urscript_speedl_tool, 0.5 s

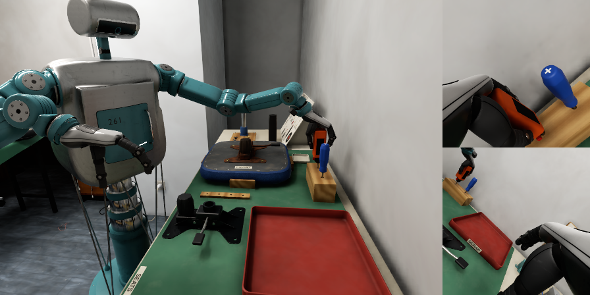R -222 225 512, 33 94 -3, 94 -33 -9, 96, tips 15 -12 123, 23 106 124, 6 106 125. L 351 318 914, 1 100 -1, -99 1 17, 36, tips 15 -22 124, 22 -73 126, 4 -74 125. Base. Camera 492, -2 32 95, 100 5 0

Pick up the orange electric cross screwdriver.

speedl(in_tool([0.000, 0.000, 0.000, 0.00, 0.00, 0.00]), a=5) # right
rq_move(0) # right
set_thumb([0.000, 0.000, 0.000]) # right
set_index([0.000, 0.000, 0.000]) # right
set_middle([0.000, 0.000, 0.000]) # right
speedl(in_tool([0.000, 0.001, -0.091, -0.01, 0.00, 0.00]), a=5) # left
rq_move(199) # left
set_thumb([0.000, 0.000, 0.000]) # left
set_index([0.000, 0.000, 0.000]) # left
set_middle([0.000, 0.000, 0.000]) # left
set_base([0.000, 0.000, 0.000])
